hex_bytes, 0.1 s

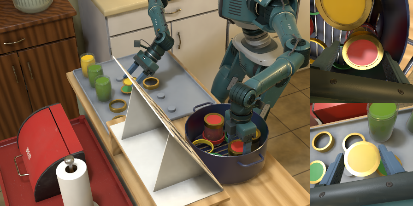R -149 1047 1551, -69 64 -35, -46 -1 89, 64. L 219 1032 1121, 0 100 -1, 41 -1 -91, 78. Base. Camera 1141, -3 60 80, 100 5 0

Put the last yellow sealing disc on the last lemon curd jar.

8499717EB81E7F67F3791800800800800800800387800800800
